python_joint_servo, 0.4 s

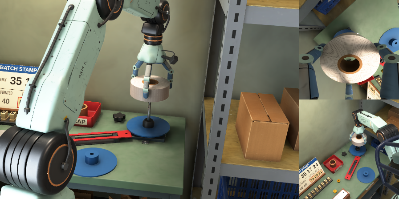R joints 27 29 73 4 70 -133, 501 -260 186, -1 0 -100, -25 97 0, 123, tips 0 -68 147, 61 35 147, -61 35 147. Torso joints 254. Base. Camera -643 -159 659, 91 -8 -41, -6 -100 5
arm.servo_j([0.479, 0.514, 1.274, 0.069, 1.228, -2.325])
arm.gripper.move(0.123)
arm.move_thumb(0.000, -0.068, 0.147)
arm.move_index(0.061, 0.035, 0.147)
arm.move_middle(-0.061, 0.035, 0.147)
torso.move(0.254)
base.move(0.000, 0.000, 0.000)

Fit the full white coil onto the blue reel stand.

arm.servo_j([0.469, 0.567, 1.218, 0.070, 1.222, -2.315])
arm.gripper.move(0.109)
arm.move_thumb(0.000, -0.031, 0.146)
arm.move_index(0.012, 0.007, 0.141)
arm.move_middle(-0.012, 0.006, 0.140)
